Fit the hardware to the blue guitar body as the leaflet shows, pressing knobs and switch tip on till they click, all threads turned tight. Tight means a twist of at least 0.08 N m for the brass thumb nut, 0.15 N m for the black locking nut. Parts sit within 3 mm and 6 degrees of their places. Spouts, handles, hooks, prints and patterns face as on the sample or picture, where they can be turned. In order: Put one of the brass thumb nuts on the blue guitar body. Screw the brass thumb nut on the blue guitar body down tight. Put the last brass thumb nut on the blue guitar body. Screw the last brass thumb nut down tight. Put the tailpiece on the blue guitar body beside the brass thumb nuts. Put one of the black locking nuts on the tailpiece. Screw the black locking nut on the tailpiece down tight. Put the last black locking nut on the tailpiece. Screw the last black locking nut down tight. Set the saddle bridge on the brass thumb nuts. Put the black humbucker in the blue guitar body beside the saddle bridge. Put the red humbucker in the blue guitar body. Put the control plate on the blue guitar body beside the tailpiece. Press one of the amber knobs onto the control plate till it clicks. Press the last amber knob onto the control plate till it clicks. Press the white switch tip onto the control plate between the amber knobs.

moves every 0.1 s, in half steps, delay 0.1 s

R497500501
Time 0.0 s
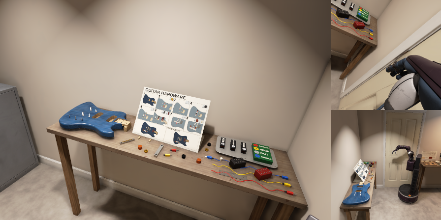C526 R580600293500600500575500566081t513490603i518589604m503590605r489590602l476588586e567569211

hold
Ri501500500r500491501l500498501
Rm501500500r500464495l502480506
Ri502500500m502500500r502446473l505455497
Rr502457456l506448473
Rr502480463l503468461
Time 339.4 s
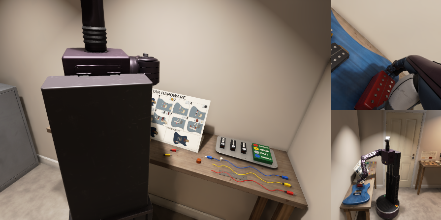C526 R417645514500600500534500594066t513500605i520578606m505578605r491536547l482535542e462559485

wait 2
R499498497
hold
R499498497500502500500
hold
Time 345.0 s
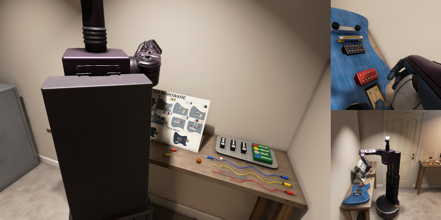C526 R425625492500600501475499597022t513515592i514563591m505537560r492534554l482533549e481539488

R504500484498430499500t500497499i499504501m500500502r500500502l500500501e578512496
R500500496498422499500e593526491
R501500498500420500500i500503500e583526488
R500498500500420500500e571512487
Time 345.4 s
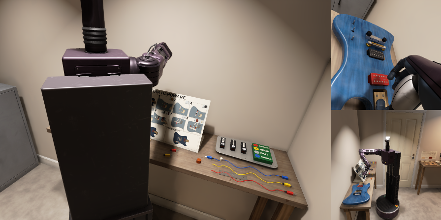C526 R426625490501600500431501573026t513513591i513566592m505537562r492534555l482533550e496542486

R498498499500424500500e546500489
R496498498499450502500
R496498500501478503500
R498500499
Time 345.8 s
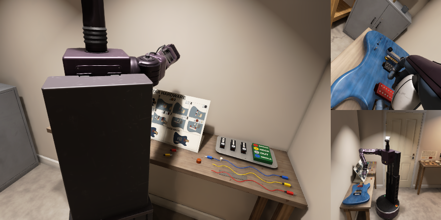C526 R426625490500600500410500544026t513513591i514566591m505537562r492534555l482533550e502542485

R499500497500500500500
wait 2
B500500498
B500499493
B499499486
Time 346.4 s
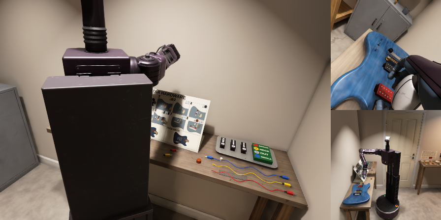C526 R426625490500600500410500544026t513513591i514566591m505537562r492534555l482533550e503542485

B498498478
R501498498 B498497469
B498497461
B498496454
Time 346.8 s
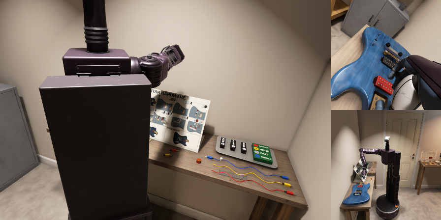C526 R435625491500600500413500550026t513513591i514566591m505537562r492534555l482533550e512542479

B497496448
B497495442
B496495436
B496494431
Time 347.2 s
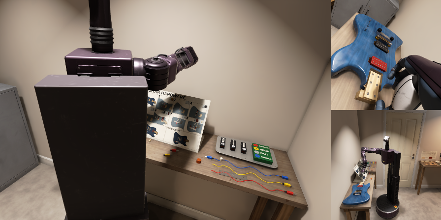C526 R452625492500600500421500561026t513513591i514566591m505537562r492534555l482533550e525542471

B495494427
B495493422
B495493419
B495493415
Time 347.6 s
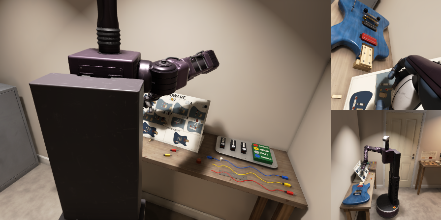C526 R481625486500600500437500578026t513513591i514566591m505537562r492534555l482533550e550542446

B495493414
B495493413
B495493412
B494493412
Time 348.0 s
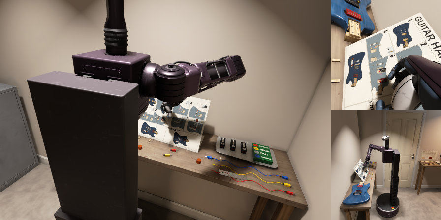C526 R507625476500600500456500590026t513513591i514566591m505537562r492534555l482533550e563542425

B494493412
B495493414
B495493416
B495493420
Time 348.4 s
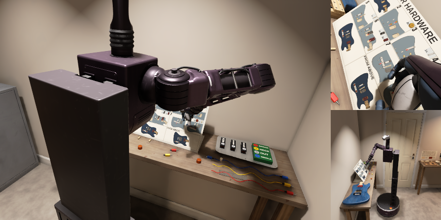C526 R535625454500600500483500599026t513513591i514566591m505537562r492534555l482533550e575542385

B495494425
B496494428
B496494433
B497495439
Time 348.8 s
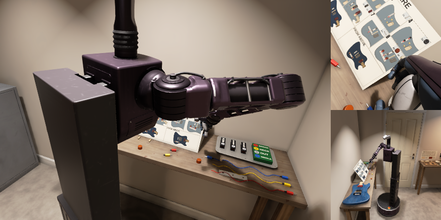C526 R550625435500600500502500600026t513513591i514566591m505537562r492534555l482533550e577542364

B497496445
B497496451
B497496459
B498497466
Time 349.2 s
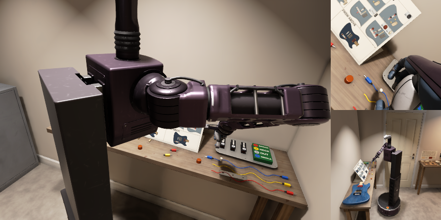C526 R560625415500600500520500598026t513513591i514566591m505537562r492534555l482533550e574542339

B499498473
B499498481
B499499489
hold
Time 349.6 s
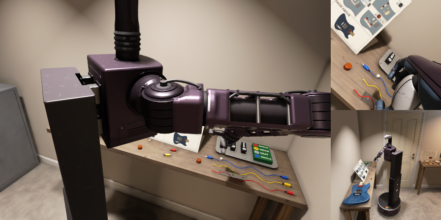C526 R564625407500600500527500596026t513513591i514566591m505537562r492534555l482533550e572542331

hold
hold
hold
hold
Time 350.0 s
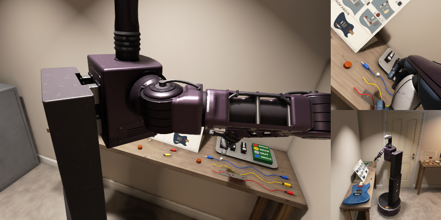C526 R564625406500600500527500596026t513513591i514566591m505537562r492534555l482533550e572542331

R524498510e500502500
R553498523e501504509
R577500533e501498522
R585504536e502500531
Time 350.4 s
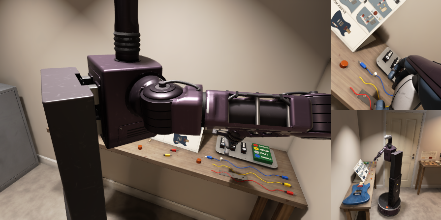C526 R568625408500600500527500596026t513513591i514566591m505537562r492534555l482533550e572542332

R577522533e503522529
R561542526e501544524
R533560514e499564513
R513562505e497564507
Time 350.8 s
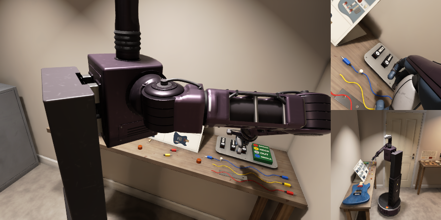C526 R585630414500600500527500596026t513513591i514566591m505537562r492534555l482533550e572549339

R498542499e497542501
Re499516502
hold
hold
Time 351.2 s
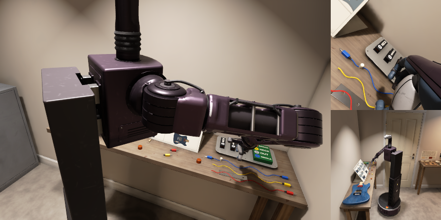C526 R585638415500600500527500596026t513513591i514566591m505537562r492534555l482533550e572554339

hold
R497526501
R497552501
R497574501
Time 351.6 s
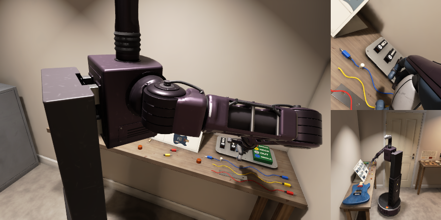C526 R585640415500600500527500596026t513513591i514566591m505537562r492534555l482533550e572557340

R498578499
R498572499
R498560499500500500500
R497536501
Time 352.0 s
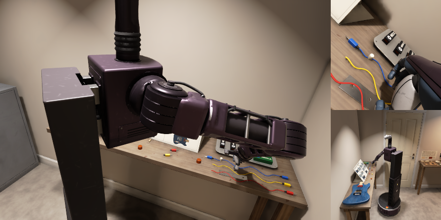C526 R585655414500600500527500596026t513513591i514566591m505537562r492534555l482533550e569567344

hold
hold
hold
hold
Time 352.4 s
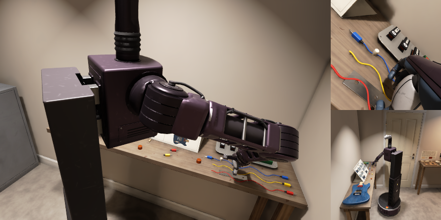C526 R585658414500600500527500596026t513513591i514566591m505537562r492534555l482533550e569569345

R497514501
R498530499
R498540499500498500500
R498538499
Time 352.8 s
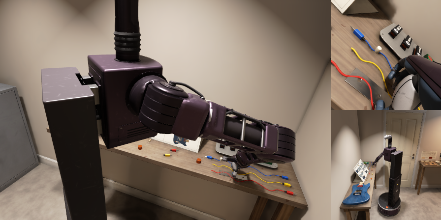C526 R585663414500600500526500596026t513513591i514566591m505537562r492534555l482533550e568572347

R497532501
R497524501
R499512502
hold
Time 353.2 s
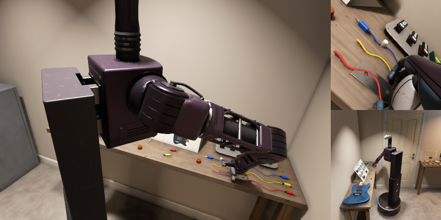C526 R586668414500600500526500597026t513512591i514566591m505537562r492534555l482533550e567574350

hold
Rt501505500i500495501
hold
hold
R496502498i501495500
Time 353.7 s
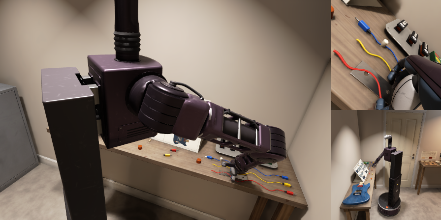C526 R586668415500600500526500597021t514516591i514562591m505537562r492534555l482533550e566574350

Ri501495500
Rt500502500i501495500
Rt500503500i500498501
Rt500501500i500499500
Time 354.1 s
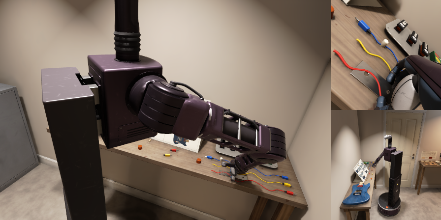C526 R585668415500600500526500597017t514518591i514558591m505537562r492534555l482533550e566574350

Rt500503499i500497499m500500498r500500498l500500499
Rm500500497l501500498
Rt500504499i500495499r500500497
Rm500500497l501500498
Rr500500498
Rm500500498r500501498l500501498
